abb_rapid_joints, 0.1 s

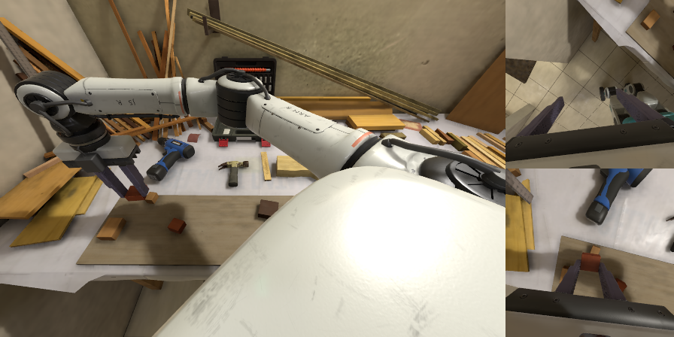R joints 91 10 -85 64 -92 95 96, 553 -40 91, 1 0 -100, -66 -75 -1, 44. L joints 115 74 -83 120 113 -112 51, 330 330 225, 0 0 -100, 0 -100 0, 128. Torso joints 360. Base. Camera 125 -59 461, 48 -51 -71, -73 -68 0
T_ROB_R: MoveAbsJ [91.2,9.5,-84.9,64.1,-91.9,94.6,95.9], vmax, fine, tool0;
T_ROB_R: g_MoveTo 43.8;
T_ROB_L: MoveAbsJ [115.3,74.0,-83.3,120.3,112.9,-112.2,51.2], vmax, fine, tool0;
T_ROB_L: g_MoveTo 128.0;
Set_torso [360.3];
Set_base [0.0,0.0,0.0];

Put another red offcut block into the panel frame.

T_ROB_R: MoveAbsJ [91.8,21.9,-83.5,78.9,-89.7,97.2,104.4], vmax, fine, tool0;
T_ROB_R: g_MoveTo 33.8;
Set_base [0.0,-0.1,0.0];
